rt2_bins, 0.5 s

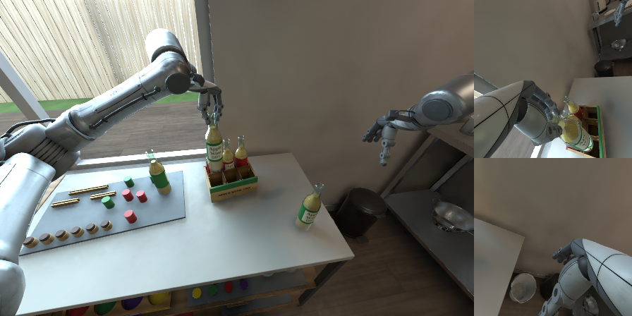R 607 -433 1132, 0 1 -100, 98 -20 -1, 104, tips 9 -10 133, 25 112 135, 7 113 135, -11 113 131. L 682 90 1197, 0 -1 -100, -84 55 -1, 19, tips 16 -32 134, 26 -67 136, 6 -67 135, -11 -47 60. Base. Camera 142 0 1487, 76 1 -65, 1 -100 0

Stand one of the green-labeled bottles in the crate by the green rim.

0 128 128 128 128 128 128 0 128 128 128 128 128 128 128 128 128 128 128 128 129 130 125 128 128 128 245 128 128 129 128 128 128 128 128 128 128 128 128 128 128 128
